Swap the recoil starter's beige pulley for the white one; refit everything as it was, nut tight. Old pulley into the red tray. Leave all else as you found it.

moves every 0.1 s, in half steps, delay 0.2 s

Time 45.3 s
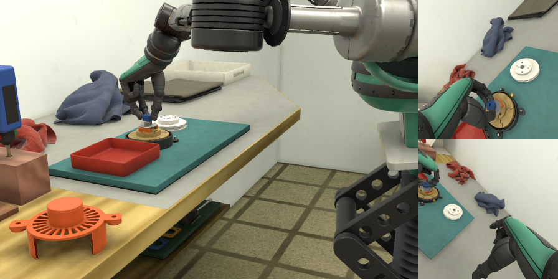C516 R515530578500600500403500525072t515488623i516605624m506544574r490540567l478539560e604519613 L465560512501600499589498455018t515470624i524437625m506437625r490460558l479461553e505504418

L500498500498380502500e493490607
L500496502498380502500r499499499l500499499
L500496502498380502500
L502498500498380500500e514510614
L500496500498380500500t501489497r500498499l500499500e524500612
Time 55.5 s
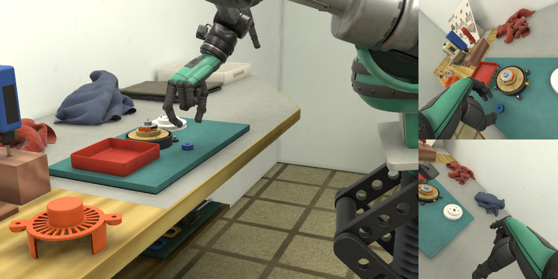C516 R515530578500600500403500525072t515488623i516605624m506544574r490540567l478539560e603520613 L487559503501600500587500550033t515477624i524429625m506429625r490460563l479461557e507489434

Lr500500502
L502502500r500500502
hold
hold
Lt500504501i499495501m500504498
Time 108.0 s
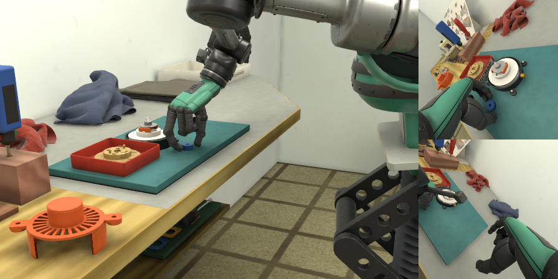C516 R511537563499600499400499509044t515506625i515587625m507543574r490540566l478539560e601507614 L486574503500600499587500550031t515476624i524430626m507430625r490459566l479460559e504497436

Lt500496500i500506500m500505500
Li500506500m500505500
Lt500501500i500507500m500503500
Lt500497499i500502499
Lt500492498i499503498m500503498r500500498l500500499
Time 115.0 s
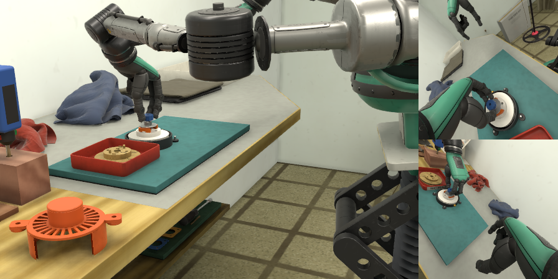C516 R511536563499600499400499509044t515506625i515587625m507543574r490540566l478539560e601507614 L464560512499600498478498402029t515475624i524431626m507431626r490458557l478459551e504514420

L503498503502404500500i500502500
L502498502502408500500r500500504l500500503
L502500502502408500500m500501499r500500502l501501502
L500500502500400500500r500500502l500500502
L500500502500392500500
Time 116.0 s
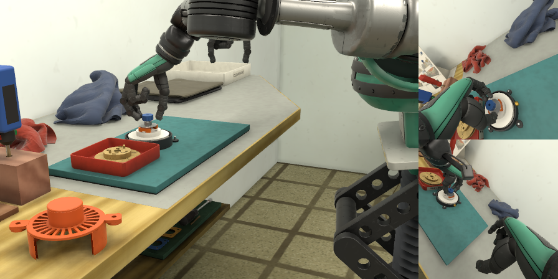C516 R511536563499600499400499509044t515506625i515587625m507543574r490540566l478539560e601507614 L465560513500600501600500503032t515477624i524430626m507430625r490459566l478461559e504502431

L502500500498380500500e513514616
L502500500497380497500e526506614
L504500501498382498500
L504498501498418500500
L504500499498462500500
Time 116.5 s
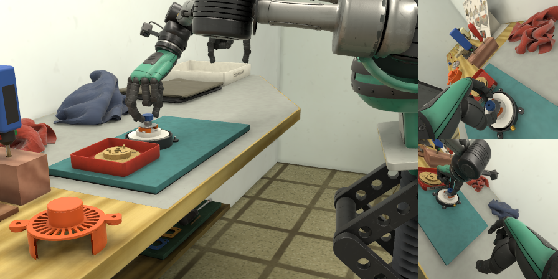C516 R511536563499600499400499509044t515506625i515587625m507543574r490540566l478539560e601507614 L464560513500600501539499592032t515477624i524430626m507430625r490460566l478461560e508505459

L500500498
hold
hold
L500500500t500496500i500506499m500504500
L498500498t500495500
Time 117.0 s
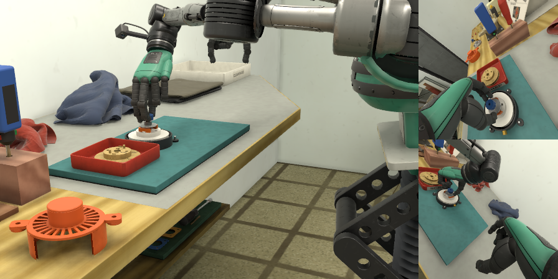C516 R511536563499600499400499509044t515506625i515587625m507543574r490540566l478539560e601507614 L465560513500600500523500597032t515477624i524430626m507430625r490460566l478461560e510507463

L498500498i500506500m500504501
Lt500496500i500504500m500504500
Lt500496500i500504500m500505500
L502498500500508500500t500496500i500501500m500506500
L500498502502546500500t500497499i499502499m499502499e488464462
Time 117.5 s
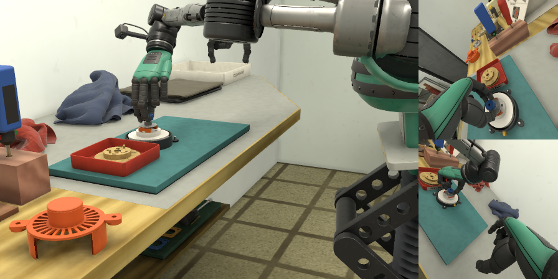C516 R511536563499600499400499509044t515506625i515587625m507543574r490540566l478539560e601507614 L465560513500600500523500597020t515471625i524436626m507436626r490460566l478461560e510507463

L500500500502590500500t501493498i499505499m499503498r500500498l501499498
L500502498500614500500t501490497i499507498m499505497r500500497e479452403
L502500498500618500500t501489497l501499497
L502500498500618498500t501488496m500505498r500500497
L502500498500618498500r500500497l500500498
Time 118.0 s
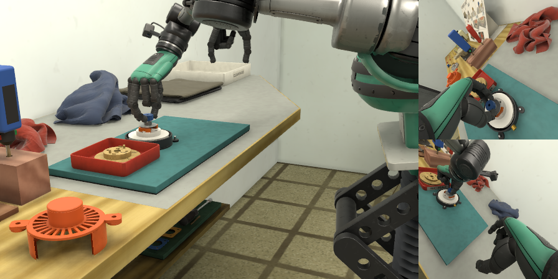C516 R511536563499600499400499509044t515506625i515587625m507543574r490540566l478539560e601507614 L464560513500600500581500558018t515470624i524438625m506437625r490459564l479460557e505498446

L500500498500618500500t500489497l500500498e501496394
L500498498502618500500i499506498r500500497l500500498
L500498498502618498500
L500500498502614498500r500499497l500499498e511522425
L498498498502606500500
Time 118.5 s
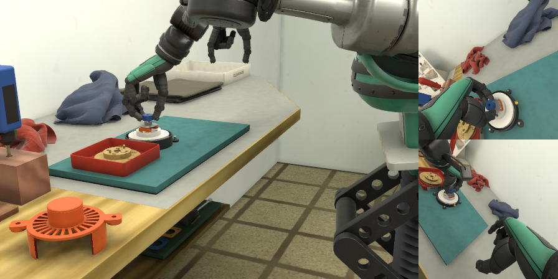C516 R511536563499600499400499509044t515506625i515587625m507543574r490540566l478539560e601507614 L465560512501600499587499451018t515470624i524437625m506436625r490460559l479460554e505498420

L498498498502596500500
L498498498502592498500r500499498l500499498
L498498500502590498500
L498498500500590500500e490564526
L498498500500598500500
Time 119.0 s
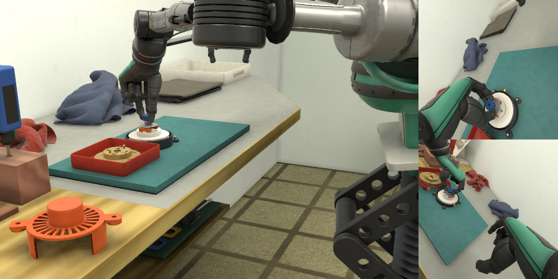C516 R511536563499600499400499509044t515506625i515587625m507543574r490540566l478539560e601508614 L465560512500600499521499402018t515470624i524437625m506436625r490458556l478458551e506506413

L496500499500610498500t500489497r499499499
L498500500500618498500
L498500500500618500500
L500498500500588500500
L500498500500542500500
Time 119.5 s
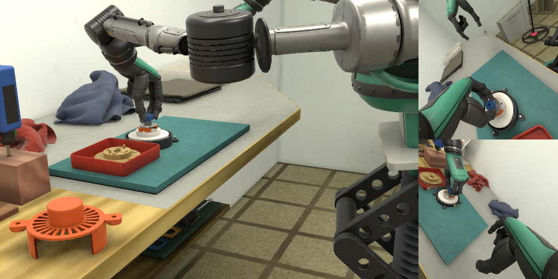C516 R511536563499600499400499509044t515506625i515587625m507543574r490540566l478539560e601507614 L465561512500600500440500420018t515469624i524437625m506436625r489457556l478458551e503516435

hold
L500498498
L500498498498500500500
hold
hold
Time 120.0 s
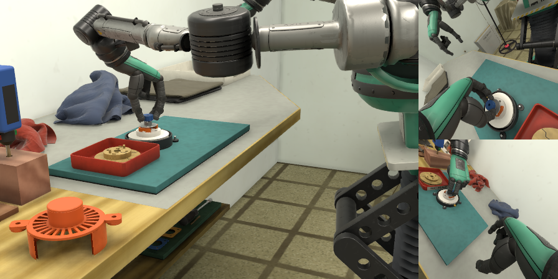C516 R511536563499600499400499509044t515506625i515587625m507543574r490540566l478539560e601507614 L465560512500600500426500433018t515469624i524437625m506436625r489457556l478458551e504516442

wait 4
Lt499493498i499504499m500503499
L500498500500500502500t500498500i500501500m500501500
Lt500501500i500499500m500499500
L500498498500492500500t500501500i500499500m500499500
L498498498500454500500t500502500i500498500m500498500e495500438
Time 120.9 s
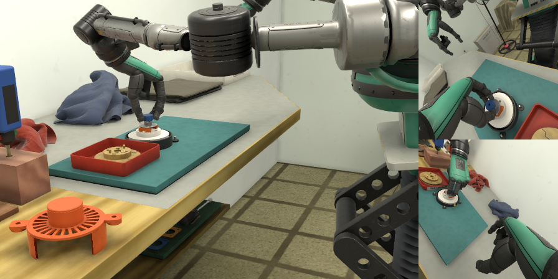C516 R511536563499600499400499509044t515506625i515587625m507543574r490540566l478539560e601507614 L465560512499600500426499433021t515471624i524436625m506435625r489457556l478458551e504515442

L498498500500412500500t500502500i500497500m500497500
L500498498500386500500t500504500i500495500m500495500r500501502l500501501
L504498499502382500500t500504500i499495500r501503503l500500503e515482389
L504498501502390500500m500498500r500502506l500501503
L503498503502400500500t500502500i500499500r500501504l501502506
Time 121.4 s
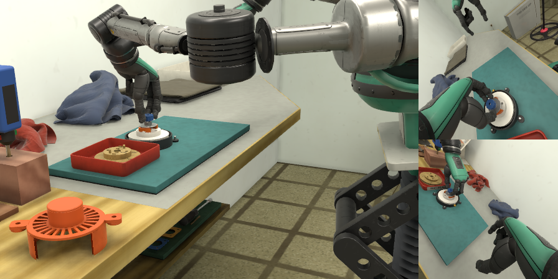C516 R511536563499600499400499509044t515506625i515587625m507543574r490540566l478539560e601507614 L464560512500600498497498400030t515475624i524430626m506430625r490459558l478459553e504514420

L503500503502404500500r500500503
L502500502502406500500r500500502l500500503
L502498500502404500500r500500502l500500502
L502498500500398500500r500500502
L500498502500390500500r500500502
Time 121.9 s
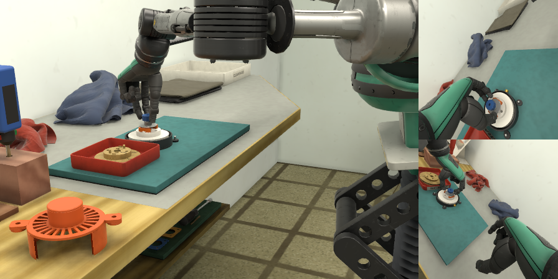C516 R511537563499600499400499509044t515506625i515587625m507543574r490540566l478539560e601507614 L465560512501600499566499425032t515476624i524430626m506430625r490460563l478460558e506506413

L497500503498384500500r500500502l501500501e485484577
L497500503498380500500r500500502
L498500502498380502500e492492609
L500498500498380502500
L502498500498380500500
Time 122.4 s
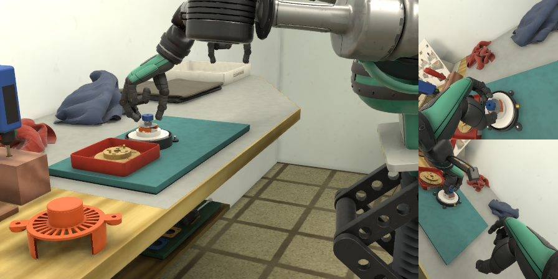C516 R511536563499600499400499509044t515506625i515587625m507543574r490540566l478539560e601508614 L464560513500600501597499525032t515476624i524430626m506430625r490460566l479460560e503503431

L504502501498380498500e513514616
L502500500498380498500e524500614
L500498500498384500500
L502496500498422500500
L504502499498466498500
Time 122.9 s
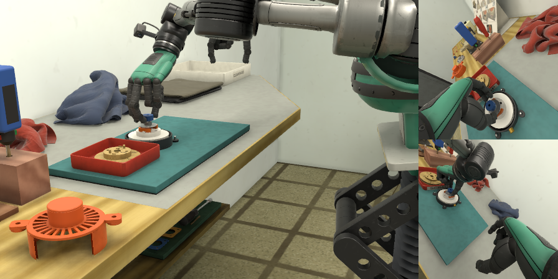C516 R511536563499600499400499509044t515506625i515587625m507543574r490540566l478539560e601507614 L464560513500600501538499592032t515477624i524430626m506430625r490460566l479460560e508505458

hold
hold
hold
hold
hold
L500500500
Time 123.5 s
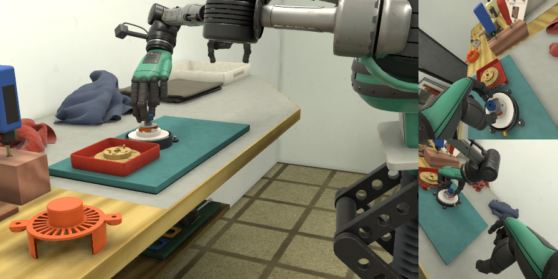C516 R511536563499600499400499509044t515506625i515587625m507543574r490540566l478539560e601507614 L465560513501600500524499597032t515477624i524430626m506430625r490460566l479460560e509507463

hold
hold
L502500502
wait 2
Lt500495500i500506500m500505500
hold
Li500506500m500505500
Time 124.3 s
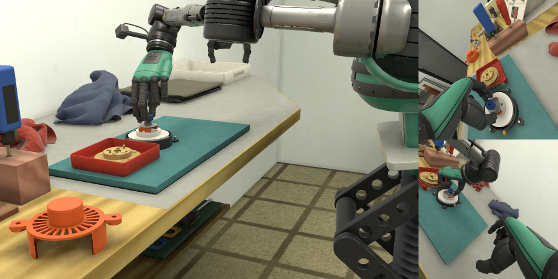C516 R511536563499600499400499509044t515506625i515587625m507543574r490540566l478539560e601507614 L465560513501600500524499597032t515476624i524430626m506430625r490460566l479460560e510507463

Lt500496500i499506500m500505500
Lt500496500i499501500m500505500
L502500500500508502500t500496500m500500499e497490493
L502500502500546502500t500498499i500504499m500502499e490464463
L500500500500588500500t501494498i499508498m500505498r500500498l500500498
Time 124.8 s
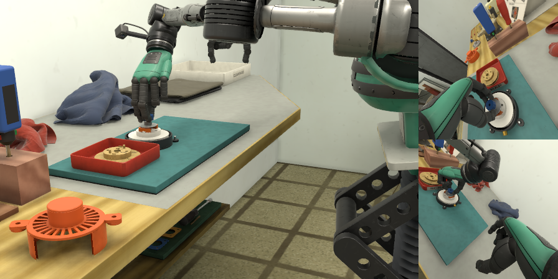C516 R511536563499600499400499509044t515506625i515587625m507543574r490540566l478539560e601507614 L465560513501600500524499597020t515471625i524436626m506436626r490460566l479460560e509506462

L500500498500612498500t501491497i499510497m500508497r500500497e478456405
L502500498500618498500t502488497l501500497
L502500498500618500500t501488497i499507498m500506498r500500497
L502500498500618500500r500500497l501499498
L502500498502618498500l500500498
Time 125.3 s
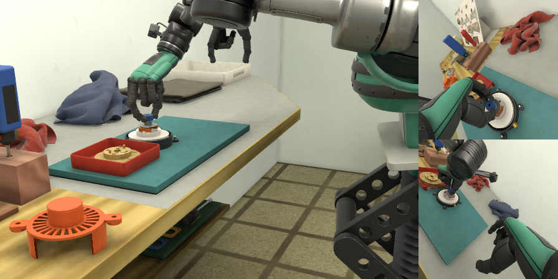C516 R511536563499600499400499509044t515506625i515587625m507543574r490540566l478539560e601507614 L465560513500600500587500549018t515470624i524438625m506437625r490460563l479460557e505497440

L502500498502618498500r500500497l500500498e507508397
L502500498502616498500
L502500498500612500500r500499497l500499498e512514429
L500500498502604500500
L498500498502596500500
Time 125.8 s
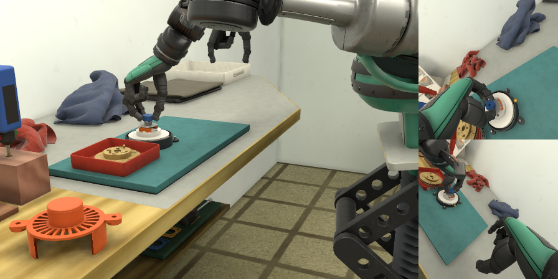C516 R511536563499600499400499509044t515506625i515587625m507543574r490540566l478539560e601507614 L465560513501600499587499451018t515470624i524437626m506437625r490460559l479460554e506499417

L498500498502592498500r500499498l500499498
L498500500500590498500
L498498500500592498500e490564526
L498500500500598498500r499498499
L498500500500610498500
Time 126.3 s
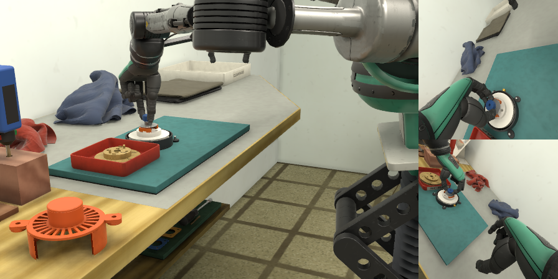C516 R511536563499600499400499509044t515506625i515587625m507543574r490540566l478539560e601507614 L465560512499600499522499402018t515470624i524438626m506437625r490459556l478458551e505510415

L498500500500616500500
L498500500500618500500
L500500500500586498500
L500500500500542498500
L500498498498512500500
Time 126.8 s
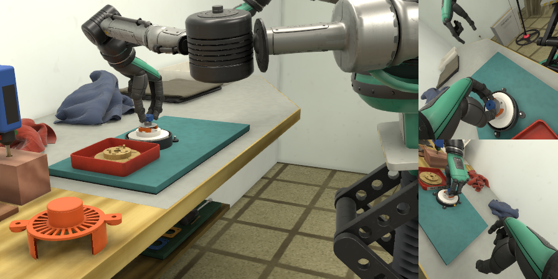C516 R511536563499600499400499509044t515506625i515587625m507543574r490540566l478539560e601507614 L465560512499600500433500425018t516470624i524437626m506437625r490457556l478458551e504516439

hold
hold
Lt499489497
hold
hold
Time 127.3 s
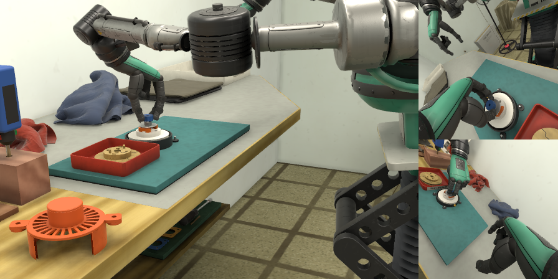C516 R511537563499600499400499509044t515506625i515587625m507543574r490540566l478539560e601507614 L465560512500600500426500433018t515470624i524438626m506437625r490457556l478458551e504516442

hold
Lt500492498i499504499m500504499
L498498500t500498500i500501500m500501500
Lt500501500i500499500m500499500
L500498500500492502500t500502500i500499500m500499500
L500500498500454502500t500502500i500498500m500498500e496502434
